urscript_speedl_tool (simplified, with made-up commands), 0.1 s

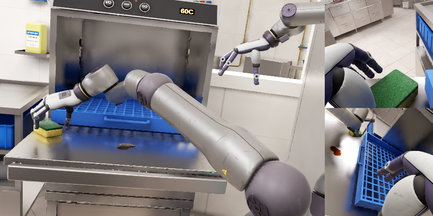R 286 137 1121, -12 99 4, -96 -13 25, 106, tips 16 -12 136, 28 115 137, 6 116 138, -18 116 134. L -345 356 1062, -28 91 31, 90 13 43, 83, tips 17 -1 137, 27 -101 138, 5 -102 138, -16 -102 134. Camera 405, 3 24 97, 99 -11 0

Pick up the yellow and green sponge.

right: speedl(in_tool([0.000, -0.001, 0.000, 0.00, 0.00, 0.00]), a=5)
right: rq_move(0)
right: set_thumb([0.000, 0.000, 0.000])
right: set_index([0.000, 0.000, 0.000])
right: set_middle([0.000, 0.000, 0.000])
right: set_ring([0.000, 0.000, 0.000])
left: speedl(in_tool([-0.025, 0.013, 0.071, 0.00, 0.00, 0.00]), a=5)
left: rq_move(102)
left: set_thumb([0.000, -0.034, 0.001])
left: set_index([-0.003, 0.044, -0.002])
left: set_middle([0.000, 0.032, 0.000])
left: set_ring([0.003, 0.032, 0.000])
